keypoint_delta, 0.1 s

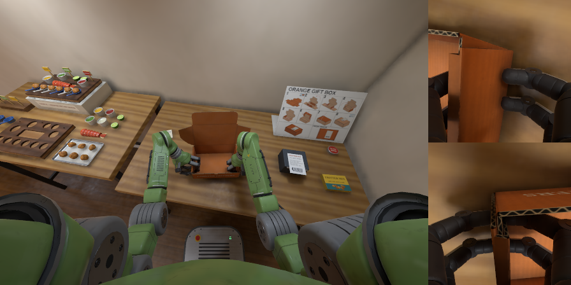R 124 722 331, -6 100 -4, -100 -6 0, 6, tips 18 -12 128, 18 9 126, -18 10 127, -18 -12 127. L -107 721 326, 49 85 -18, -87 47 -14, 10, tips 18 9 125, 18 -17 128, -18 -20 127, -18 10 125. Base. Head 0 54. Camera 1594, 0 81 58, 100 0 0

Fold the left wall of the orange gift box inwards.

R500502502495500499506501499t500503499i499494497m499494497r499508496 L499496502501499492508494495t500503500i500498499m500499500r500502500
